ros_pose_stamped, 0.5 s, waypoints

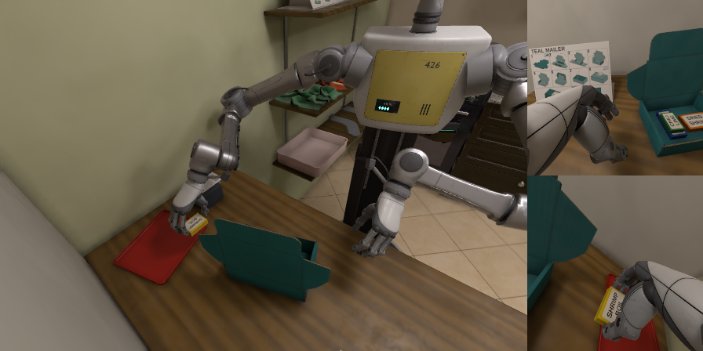R 585 -538 983, 1 -1 -100, 96 -28 1, 65, tips 12 10 134, 25 91 136, 6 92 135, -11 92 131. L 492 -54 1021, 11 -46 -88, -97 -23 0, 58, tips 13 -14 134, 25 -88 135, 7 -88 135, -11 -88 131. Base. Camera 964 -83 1599, -69 -35 -63, -40 91 -7
right_pose: {position: {x: 0.5845, y: -0.5378, z: 0.9827}, orientation: {x: 0.800, y: 0.599, z: 0.000, w: 0.008}}
right_gripper: {position: 0.0651}
right_thumb: {thumb_x: 0.0119, thumb_y: 0.0099, thumb_z: 0.1339}
right_index: {index_x: 0.0251, index_y: 0.0907, index_z: 0.1355}
right_middle: {middle_x: 0.0064, middle_y: 0.0917, middle_z: 0.1355}
right_ring: {ring_x: -0.0111, ring_y: 0.0918, ring_z: 0.1313}
left_pose: {position: {x: 0.4923, y: -0.0544, z: 1.0205}, orientation: {x: 0.760, y: -0.603, z: 0.191, w: 0.150}}
left_gripper: {position: 0.0576}
left_thumb: {thumb_x: 0.0126, thumb_y: -0.0141, thumb_z: 0.1337}
left_index: {index_x: 0.0250, index_y: -0.0878, index_z: 0.1348}
left_middle: {middle_x: 0.0066, middle_y: -0.0879, middle_z: 0.1348}
left_ring: {ring_x: -0.0110, ring_y: -0.0885, ring_z: 0.1311}
base: {forward: 0.0000, left: 0.0000, turn_left: 0.000}

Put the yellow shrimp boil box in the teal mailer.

right_pose: {position: {x: 0.5665, y: -0.3377, z: 0.9818}, orientation: {x: 0.697, y: 0.717, z: 0.003, w: 0.000}}
right_gripper: {position: 0.0508}
right_thumb: {thumb_x: 0.0126, thumb_y: 0.0214, thumb_z: 0.1334}
right_index: {index_x: 0.0247, index_y: 0.0837, index_z: 0.1354}
right_middle: {middle_x: 0.0063, middle_y: 0.0888, middle_z: 0.1353}
right_ring: {ring_x: -0.0111, ring_y: 0.0900, ring_z: 0.1313}
left_pose: {position: {x: 0.4922, y: -0.0543, z: 1.0203}, orientation: {x: 0.760, y: -0.603, z: 0.191, w: 0.150}}
left_gripper: {position: 0.0574}
left_thumb: {thumb_x: 0.0122, thumb_y: -0.0140, thumb_z: 0.1337}
left_index: {index_x: 0.0249, index_y: -0.0880, index_z: 0.1348}
left_ring: {ring_x: -0.0110, ring_y: -0.0886, ring_z: 0.1311}
